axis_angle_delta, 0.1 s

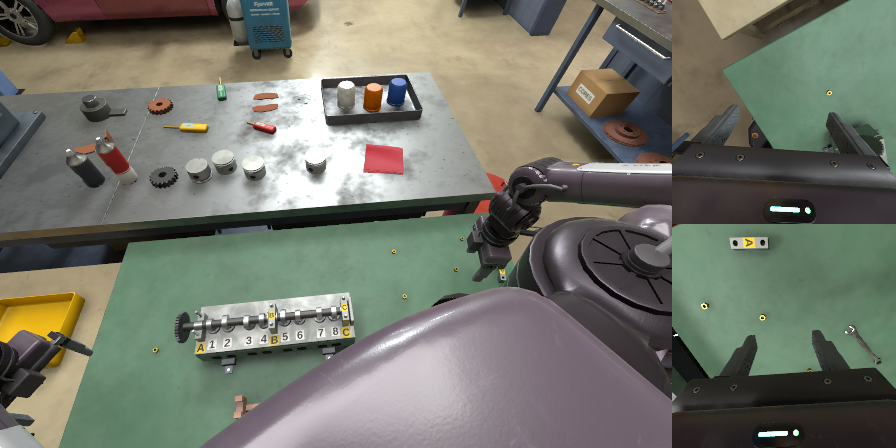R 208 -536 123, 0 0 -100, -76 66 0, 69. L 479 304 182, 0 0 -100, 50 -87 0, 110. Base. Head -36 54. Camera 113 -45 792, 47 -34 -81, -59 -81 0

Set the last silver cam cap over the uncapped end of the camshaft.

right position: -1.8 -4.7 -1.4; rotation: 0.06 0.11 -0.99 1.0
left position: 0.0 0.0 0.0; rotation: -0.99 -0.11 0.06 0.1
base: 0.0 0.0 0.0
